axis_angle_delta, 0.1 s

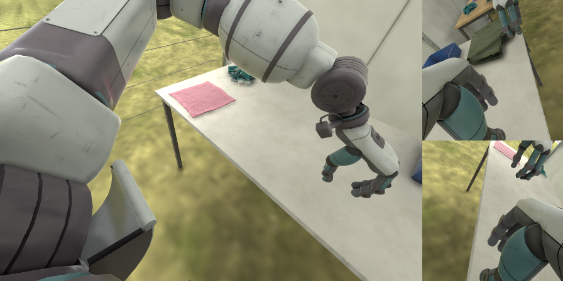R 529 -301 125, 1 -1 -100, 26 97 0, 43, tips 21 27 153, 30 90 155, 6 90 154. L 597 31 165, 0 -1 -100, -35 94 -1, 43, tips 21 -26 153, 30 -90 155, 6 -90 155. Base. Head 52 46. Camera 200 63 543, 43 55 -72, 78 -62 0

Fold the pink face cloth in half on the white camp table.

right position: 0.0 0.0 0.0; gripper: 4.3; thumb: 0.0 0.0 0.0; index: 0.0 0.0 0.0; middle: 0.0 0.0 0.0
left position: 0.0 0.0 0.0; gripper: 4.3; thumb: 0.0 0.0 0.0; index: 0.0 0.0 0.0; middle: 0.0 0.0 0.0
base: -0.2 3.2 0.0
